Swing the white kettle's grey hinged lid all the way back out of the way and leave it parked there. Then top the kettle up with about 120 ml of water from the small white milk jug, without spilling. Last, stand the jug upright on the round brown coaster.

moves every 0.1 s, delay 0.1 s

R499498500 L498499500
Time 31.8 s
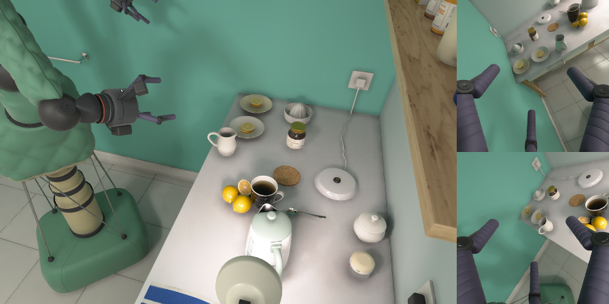C543 R460617418567537565566513426102e372534420 L427614558579549463459498409102e309533569

R504501495497499500500
R513505487493498499500
R524511477488497498500 L499498501
R533516469484496498500
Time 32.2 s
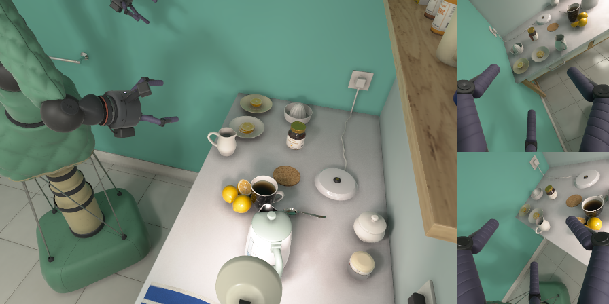C543 R463619415566540564567509426102e374535419 L427614558579549463459498409102e309533569

R538520465481495498500
R540521464480495498494
R539521466479495498500
R537520468479495498489
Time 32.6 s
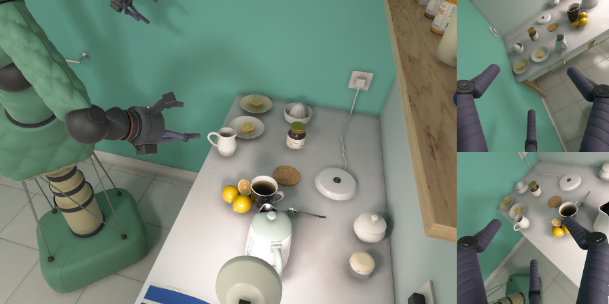C543 R476626403563552558572492431096e382541412 L428614558579550463459498409102e309533569

R535520469479495498500
R535519471479495497482
R534519472478495497500
R532519474478495497480
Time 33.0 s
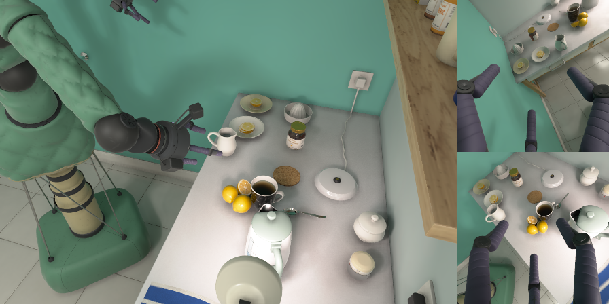C543 R490634393560563548576473440072e391548408 L427614558579550463459498409102e309533569

R530519476478496498500
R529519478479496498483
R528519480479495498500
R527519481479495497489
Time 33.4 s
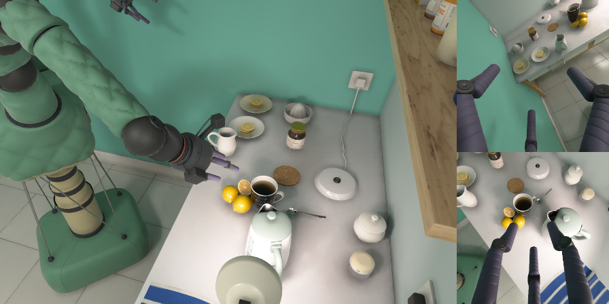C543 R501641384559573534578458454047e399555406 L427614558579550463459498409102e309533569

R526519483479495497500
R524518484479495497500
R522518487478495498500
R521518488478495498500
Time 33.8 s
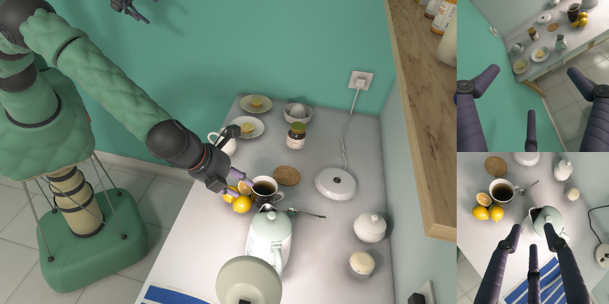C543 R511650377560578518580445474040e407562405 L427614558579550463459498409102e309533569

R520518490479495498500
R518517492480495497500
R516516494483496498500
R514515497487497498500
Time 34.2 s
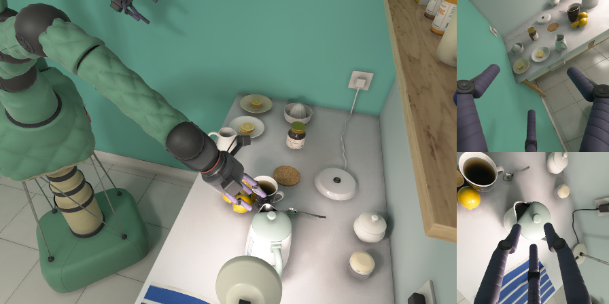C543 R518656374561579504579440491040e411566406 L428614558579550463459498409102e309533569

R510511499
hold
hold
hold
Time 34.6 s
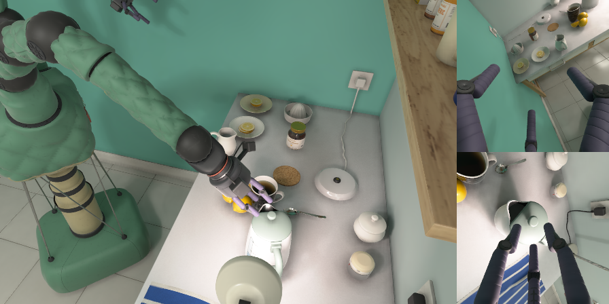C543 R521660374562579499579438498040e414569407 L428614558579550463459498409102e309533569

hold
hold
R498498500
R497496500
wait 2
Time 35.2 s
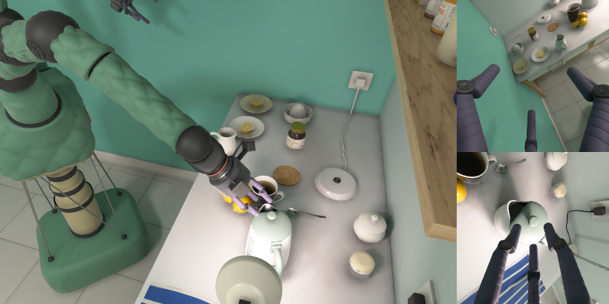C543 R521660374562579499579438497040e414569407 L428614558579550463459498409102e309533569

hold
hold
R504505501499500500500
R509512501
R513518501499499500500
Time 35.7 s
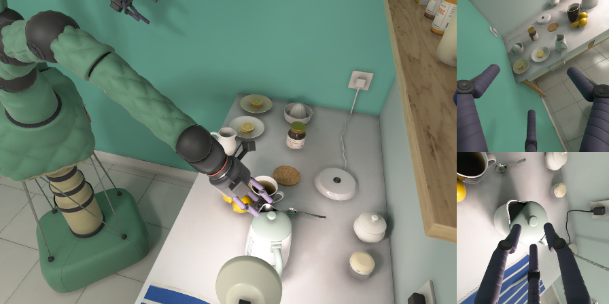C543 R522660374562579498579438498040e414569407 L427614558579550463459498409102e309533569

R513518500
R511514500
R509511500
R507508500
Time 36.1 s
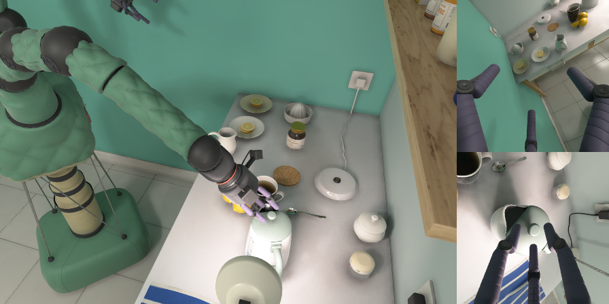C543 R527667374561579498579439499040e418576407 L428614558579550463459498409102e309533569

R506507500
R503504500
R501501500
hold
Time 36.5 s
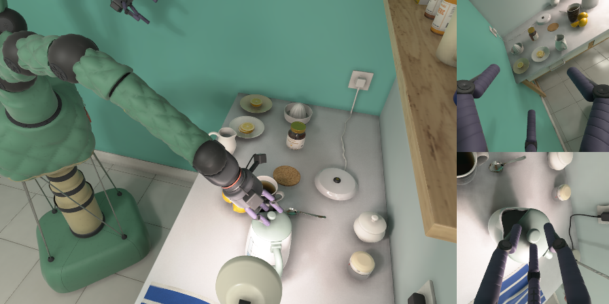C543 R529670374561579498579439499040e421581407 L428614558579550463459498409102e309533569

R498498501500500500486
hold
hold
hold
hold
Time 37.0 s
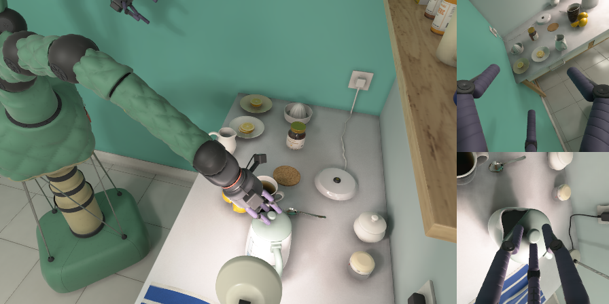C543 R529670374561579498579439499028e421581407 L427614558579550463459498409102e309533569

hold
R499497500501500499500
R499495499504501498500
R499493498509503496500
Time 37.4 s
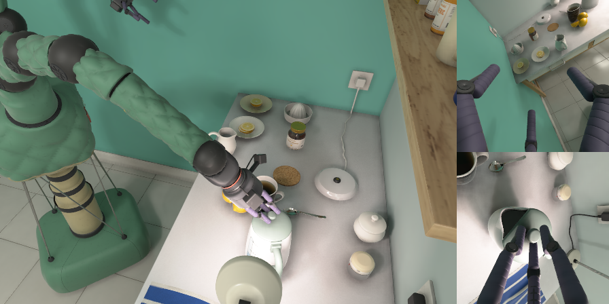C543 R529670374561579499579439499027e421581406 L427614558579550463459498409102e309533569

R499491496513504494500
R499489496515505493500
R499488495515505493500
R499488494515506494500
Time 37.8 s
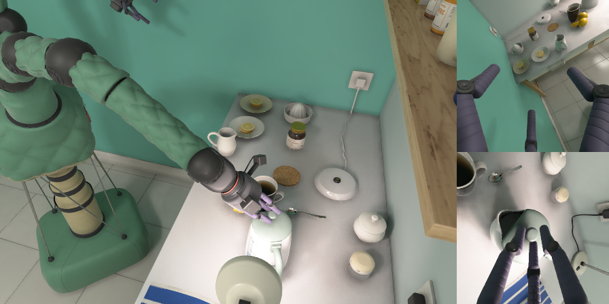C543 R529668373566575506575435487027e419582404 L428614558579550463459498409102e309533569

R499489494516506494500
R499489494516507494500
R499490493515507495500
R500491493515507495500
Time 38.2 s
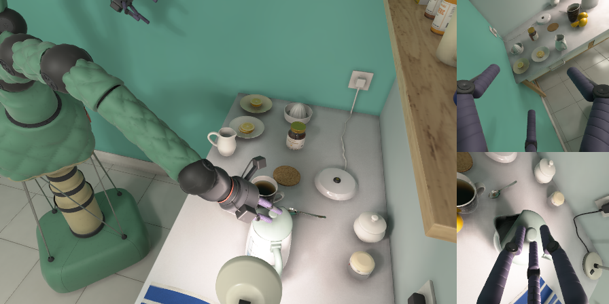C543 R529665371572568515569434469027e418584401 L427614558579550463459498409102e309533569

R500491492515508495500
R500491492515509496500
R500492491515509496500
R500492490515509497500
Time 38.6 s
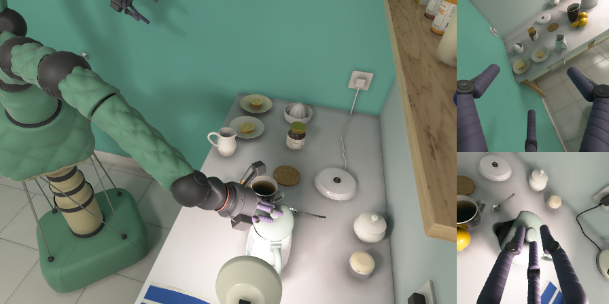C543 R529662368577560521561439448027e416587398 L427614558579550463459498409102e309533569

R500493490514509497500
R500494490514510498500
R500494490514510498500
R500495489515510499500
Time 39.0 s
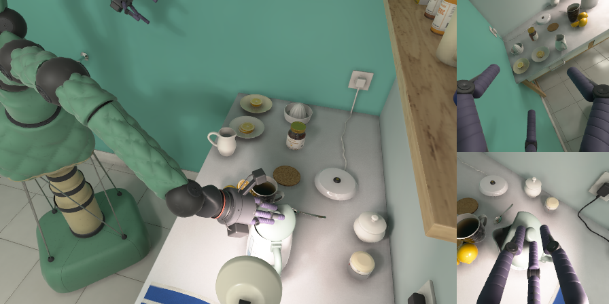C543 R530660364582553522552448432027e416589396 L427614558579550463459498409102e309533569

R500496489515510500500
R501496489514510500500
R500496489514511501500
R500496489514511501500
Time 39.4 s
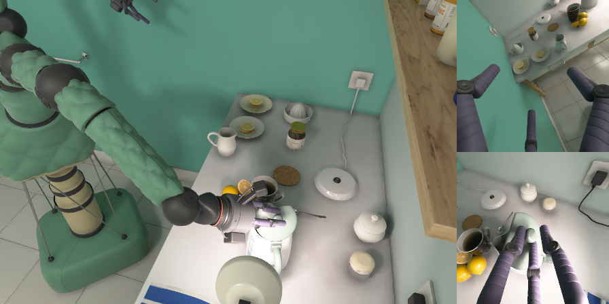C543 R530659361584549522544460420027e416591395 L428614558579550463459498409102e309533569

R500497489514511502500
R500498489514510502500
R501498489514510503500
R501499489514510503500
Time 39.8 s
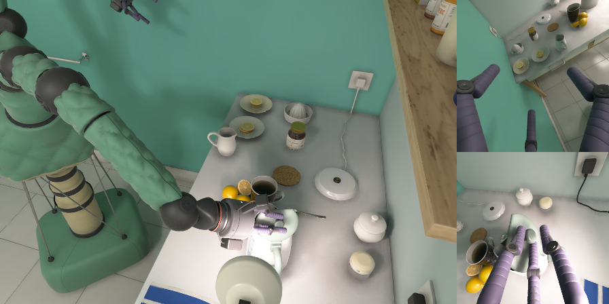C543 R531659356586547519534476409026e416593393 L427614558579550463459498409102e309533569

R500499491513508503500
R499499492510506502500
R499498495506503501500
R498498498503502501500
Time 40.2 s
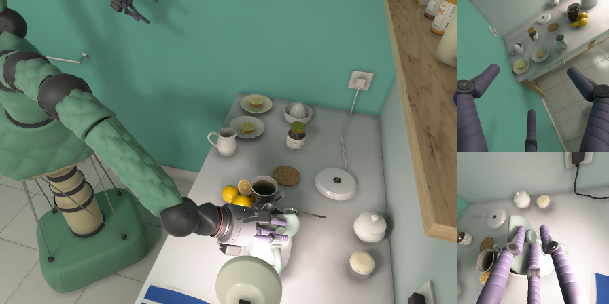C543 R531659353586548518524493403026e416596392 L428614558579550463459498409102e309533569

hold
hold
hold
hold
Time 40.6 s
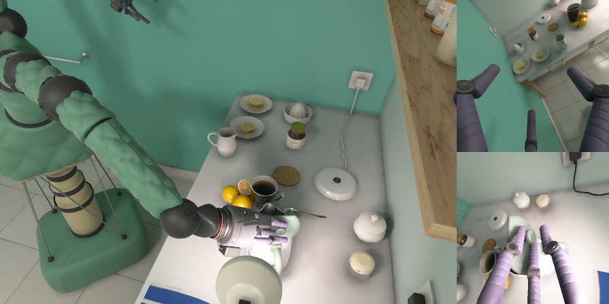C543 R531659352586548518523495403027e416596392 L427614558579550463459498409102e309533569

hold
R499497500
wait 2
R491492498
R483488497500500499504
R474483495
R471481496499499499500
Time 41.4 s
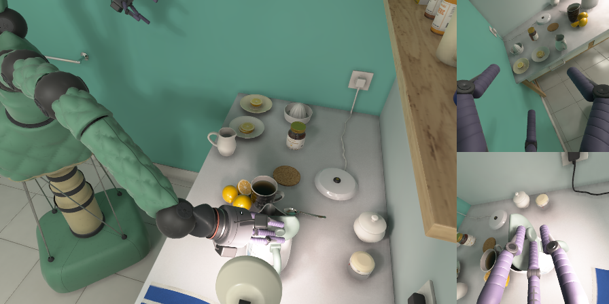C543 R528658351586548518523495403027e415594392 L428614558579550463459498409102e309533569

R471482499497496499500
R472487503494492498500
R477489505490488496500
R480491508488485495500
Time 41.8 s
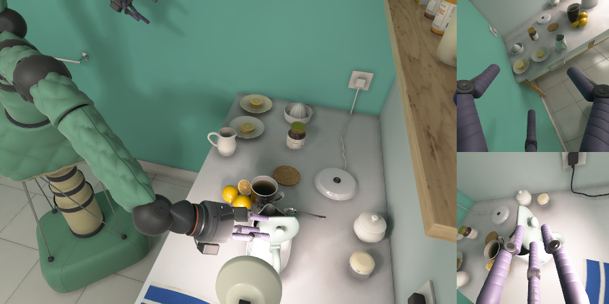C543 R518652351586547521530488405031e408583391 L427614558579550463459498409102e309533569

R483492510486484494500
R484493513486483494500
R485495516486483494500
R485495518486483494500
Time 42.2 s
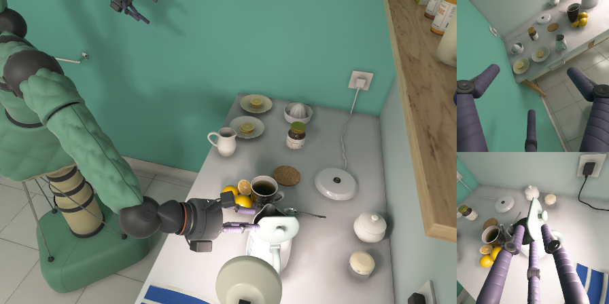C543 R513651355584545529544472415031e406581390 L427614558579550463459498409102e309533569

R486495520486483494500
R486497522486483494500
R486497525486483494500
R487498527487483493500
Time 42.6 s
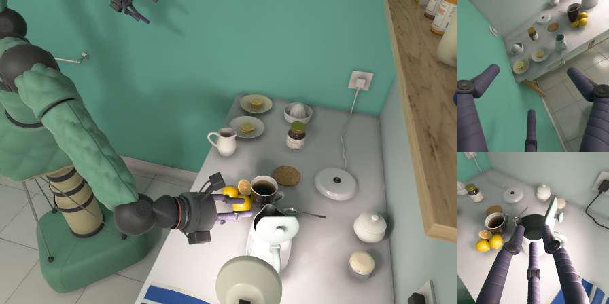C543 R509650361581545538557455432031e405579391 L427614558579550463459498409102e309533569

R487498529487483493500
R488500531486483494504
R489500533486483494500
R489501536486483494510
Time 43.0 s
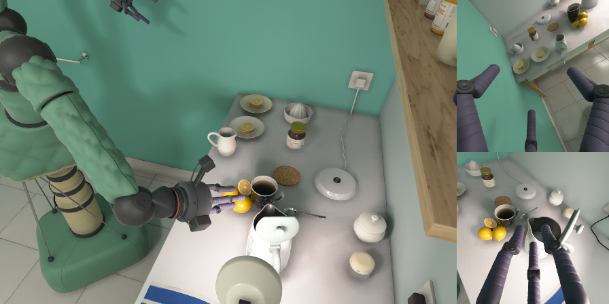C543 R505650371576546546565440453031e404575393 L427614558579550463459498409102e309533569

R489501537486484494500
R489502539486484494506
R490502541486483494500
R491504542486483494508
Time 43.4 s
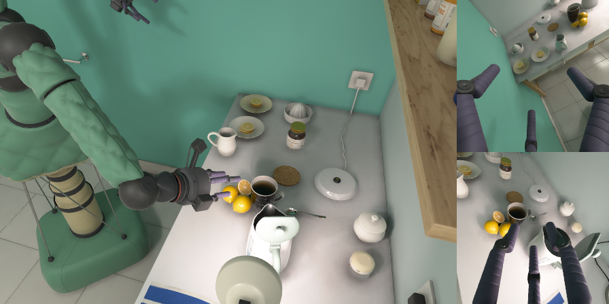C543 R501651385570549552567429478047e403571397 L427614558579550463459498409102e309533569

R492504543486483494500
R492505544486483494509
R492505545486483494500
R492506546486484494508
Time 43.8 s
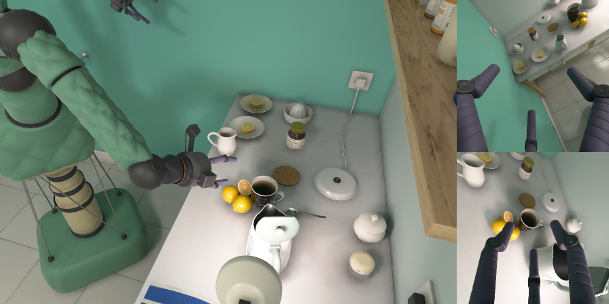C543 R499654400562554557563422504063e403567402 L428614558579550463459498409102e309533569

R492507548486484494500
R493506548486483494508
R494507548486483494500
R494508548486483494507
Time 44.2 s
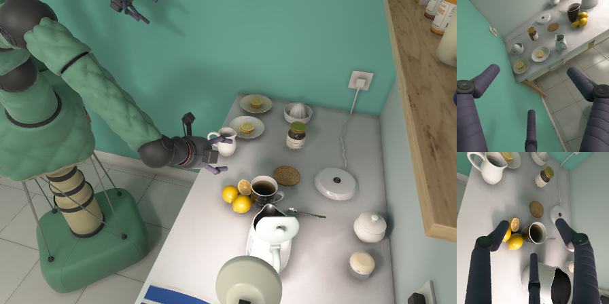C543 R497657416555559559554421530077e404563408 L427614558579550463459498409102e309533569

R495509548486484494500
R495509547486484494506
R495509547486484494500
R496510546486483494503
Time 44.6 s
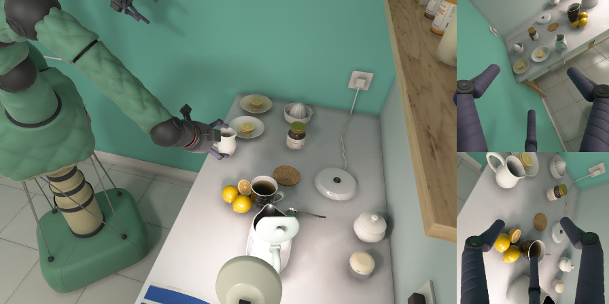C543 R496661433548566558540425553089e405560414 L427614558579550463459498409102e309533569

R497510545486483494500
R497511544486484494500
R497512543486484494500
R497512541486484494500
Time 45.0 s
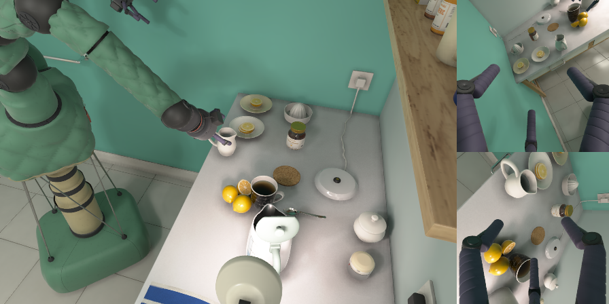C543 R495665449541572555522433571092e407560420 L428614558579550463459498409102e309533569

R498512539486484494500
R498513537486483494500
R499514534486483493500
R500514531486484493500
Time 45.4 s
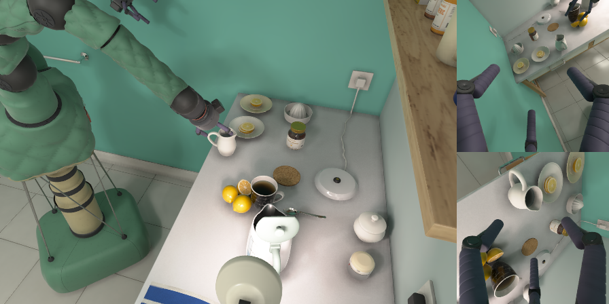C543 R495670462536579550501446584092e410560426 L427614558579550463459498409102e309533569

R500514527486484493500
R500514523486484494500
R501514519486484494500
R501514515487485494500
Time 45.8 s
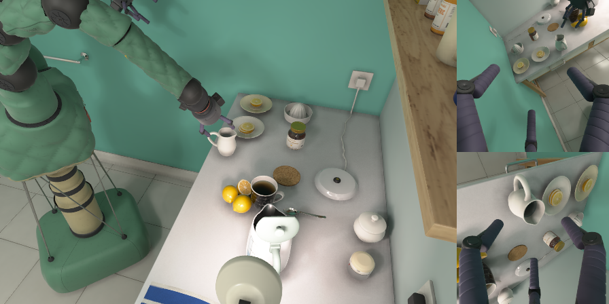C543 R495676471533584543480462590092e414562432 L427614558579550463459498409102e309533569

R501513510489487495500
R501510505492490496500
R500504503495494497500
R499501501
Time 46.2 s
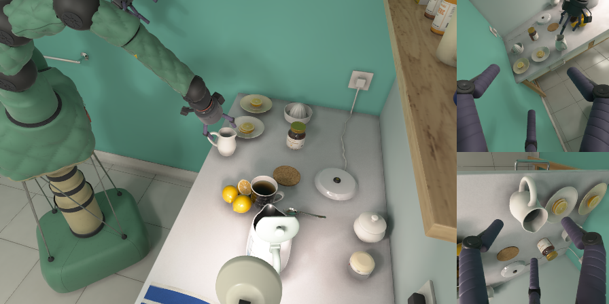C543 R496681475532587537464475590092e418564436 L427614558579550463459498409102e309533569

hold
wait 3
R498499500
R498500500
hold
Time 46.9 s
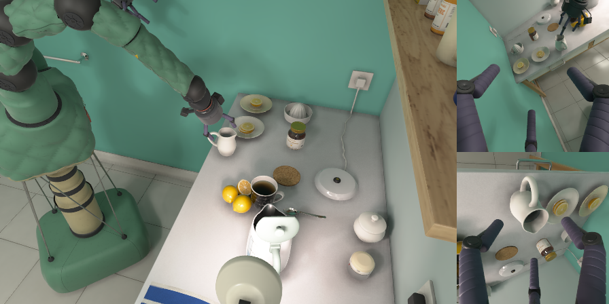C543 R496681475532587536463476590092e418564436 L427614558579550463459498409102e309533569

hold
hold
R499509501500501500500
R500520502500503500500
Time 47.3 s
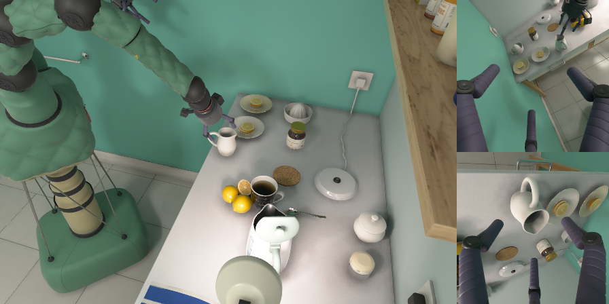C543 R496682475532587536464476590092e418565436 L427614558579550463459498409102e309533569

R501533505500505501500
R504539507500505500500
R505540509500504500500
R506536510
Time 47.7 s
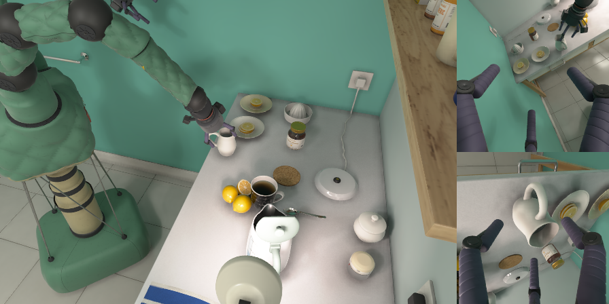C543 R497694477533588535468476592092e422571437 L427614559579550463459498409102e309533569

R506528509
R505521508
R505515506
R504512505
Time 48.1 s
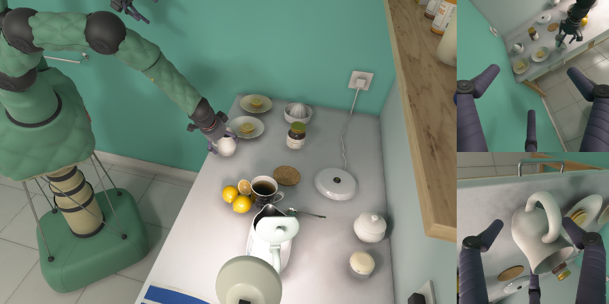C543 R499704480533588534469476592092e427581440 L427614558579550463459498409102e309533569

R502507504
R500503502
hold
R498498500500500500460
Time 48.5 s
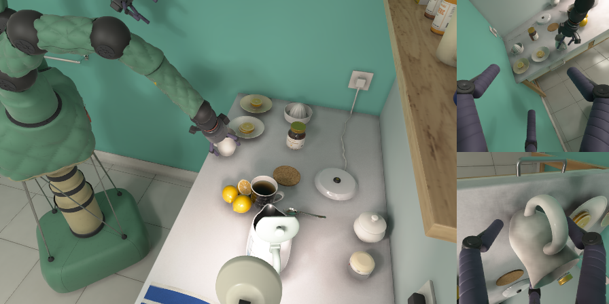C543 R501707481534588534469476592092e429585441 L427614558579550463459498409102e309533569

R499498500500500500460
R499498500500500500460
hold
R499498500500500500460
R499498500500500500460
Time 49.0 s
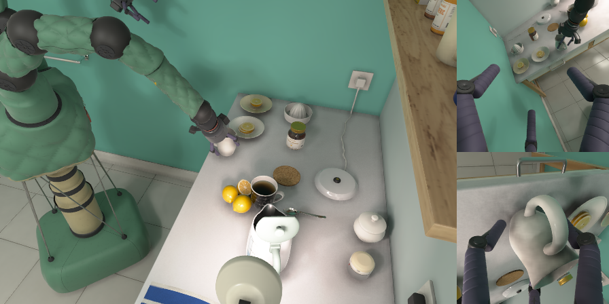C543 R501707481534588534469476592077e429585441 L427614558579550463459498409102e309533569

R498498500500500500490
R498498500500500500490
R498498500500500500490
hold
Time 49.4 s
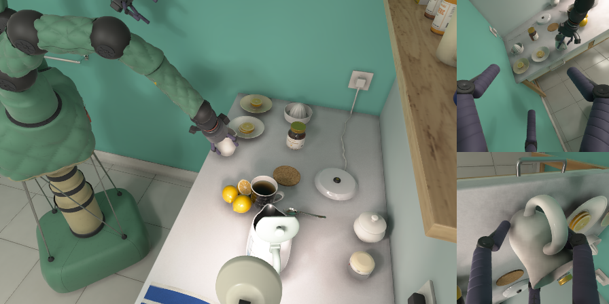C543 R501707481534588534469476592074e429585441 L427614558579550463459498409102e309533569

hold
hold
hold
hold
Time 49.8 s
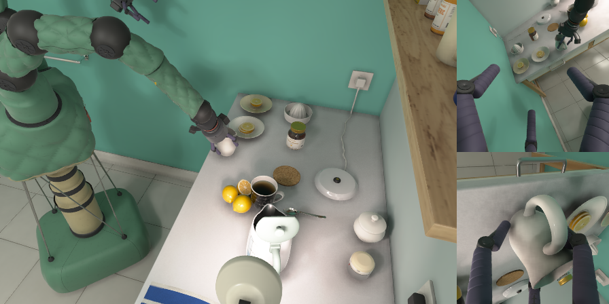C543 R501707481533588534469476592074e429585441 L427614558579550463459498409102e309533569

R499489499
R499478498
R502463494e496471494
R505451489
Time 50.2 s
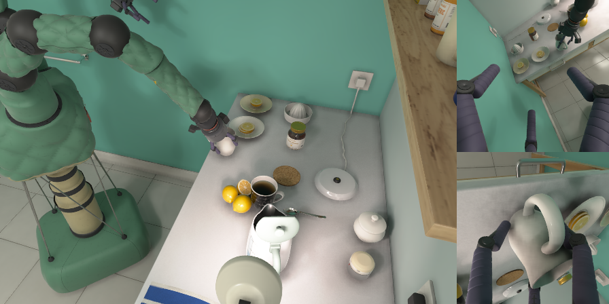C543 R501703481533588534469476592073e428580441 L428614558579550463459497409102e309533569

R508445481
R511444474500501500500
R513449468500507499500
R514456466500513499500
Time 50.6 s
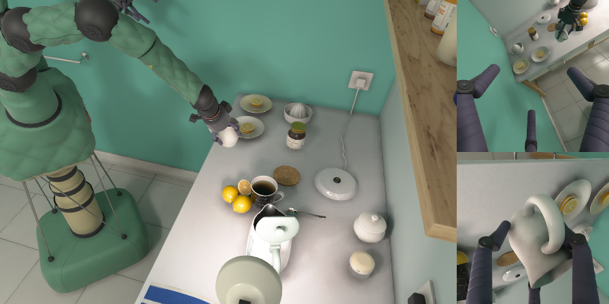C543 R503688475534588534470476592073e425570437 L427614558579550463459498409102e309533569

R514465466500518500500
R514471468500521500500
R513477470500522500500
R513479471500523499500
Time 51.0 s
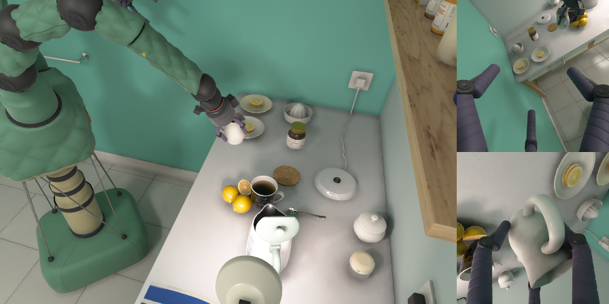C543 R508676463539588527487476596073e420563434 L427614558579550463459498409102e309533569

R512482472500523499500
R512483472500523500500
R512485472501522501500
R512486472502522502500
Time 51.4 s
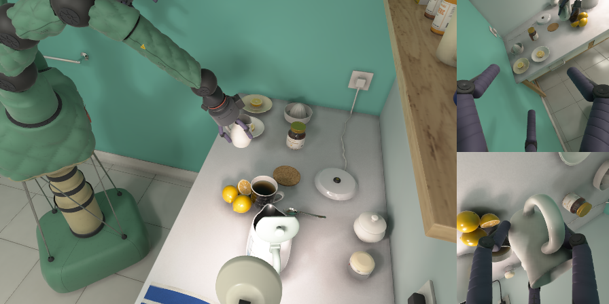C543 R513670453546588516514476596073e418561433 L428614558579550463459498409102e309533569

R511488472503522502500
R511488473504522502500
R511489472505522502500
R512489472506522503500
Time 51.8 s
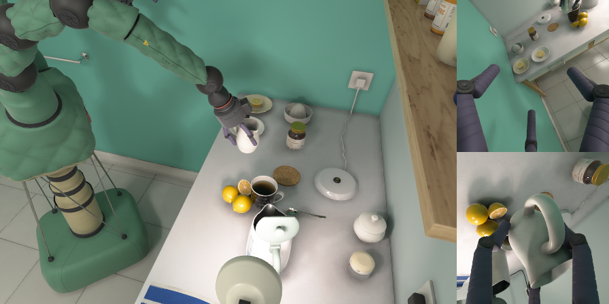C543 R518667443546589506540473588073e418562432 L428614558579550463459498409102e309533569

R512490471506522503500
R512491471507521502500
R511493472507521502500
R511493471508521501500
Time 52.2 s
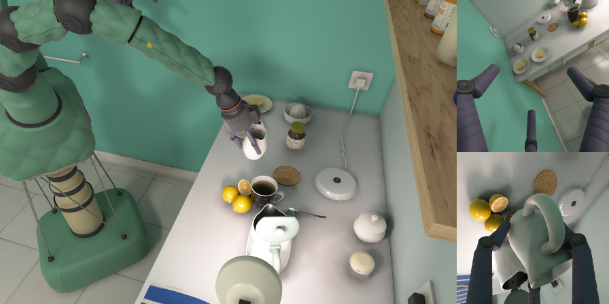C543 R522665433543590501562469572073e420565430 L428614558579550463459498409102e309533569

R510494470508521501500
R510494470508520500500
R510494469508520500500
R509495469509520499500
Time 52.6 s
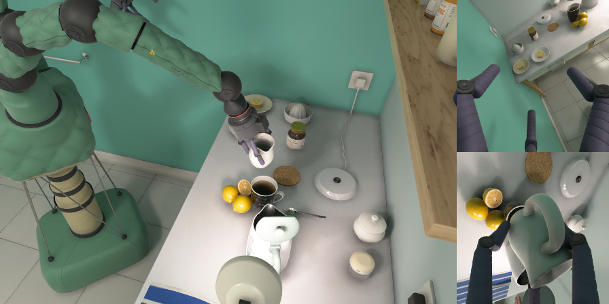C543 R527664423542591499579465551073e423569427 L428614558579550463459498409102e309533569

R509495468509520498500
R509496468509520498500
R510497467509521498500
R510497467508521497500
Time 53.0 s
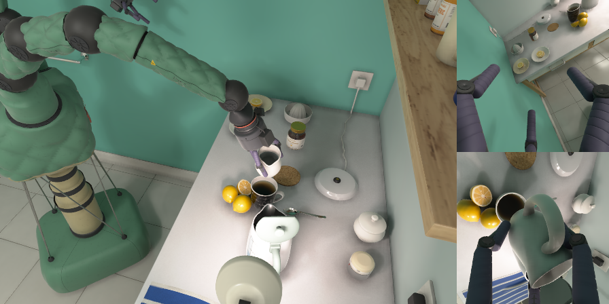C543 R531663411542591499588460526073e425573424 L428614558579550463459498409102e309533569

R511498465508521497500
R511498464507520496500
R512499463506519496500
R511500465505517497500
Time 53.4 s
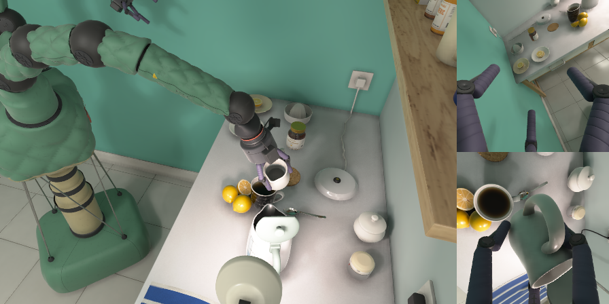C543 R535664399544590498590456499073e427580420 L428614558579550463459498409102e309533569

R510500470503514498500
R508499477501510498500
R504498487500506499500
hold
